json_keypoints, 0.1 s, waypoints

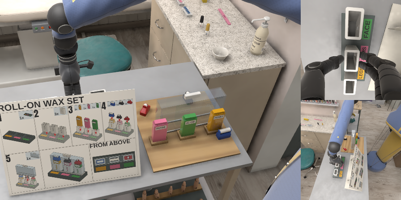R 923 51 950, -2 2 -100, -87 49 3, 41, tips 0 -32 176, 15 32 178, -15 32 178. Base. Camera 119 511 1831, 48 -53 -70, -71 -71 5
{"arm": {"points": [926.4, 48.2, 1070.4, 950.0, 35.7, 949.5, 897.0, 65.4, 951.4], "thumb": [0.0, -31.5, 176.2], "index": [15.2, 31.7, 177.9], "middle": [-15.2, 31.9, 177.9]}, "base": [0.0, 0.0, 0.000]}

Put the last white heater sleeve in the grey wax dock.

{"arm": {"points": [924.9, 48.5, 1091.8, 949.6, 34.5, 971.0, 894.5, 64.8, 972.6], "thumb": [0.0, -30.6, 176.2], "index": [15.2, 31.1, 177.9], "middle": [-15.2, 31.2, 177.9]}, "base": [0.1, 0.1, 0.001]}
